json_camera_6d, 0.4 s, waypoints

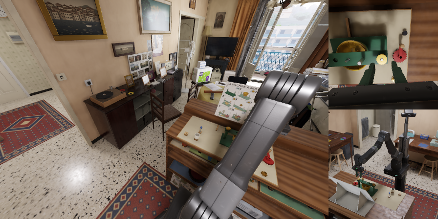R 609 171 674, 3 80 60, 86 29 -42, 38. Base. Camera 687, 0 -82 -57
{"arm": {"position": [0.609, 0.171, 0.674], "rotation": [0.514, -0.529, 0.675, 0.858, 0.292, -0.423], "gripper": 0.038}, "base": [0.000, 0.000, 0.000]}

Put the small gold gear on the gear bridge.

{"arm": {"position": [0.591, 0.253, 0.624], "rotation": [0.205, -0.849, 0.488, 0.975, 0.131, -0.182], "gripper": 0.035}, "base": [0.000, 0.000, 0.000]}
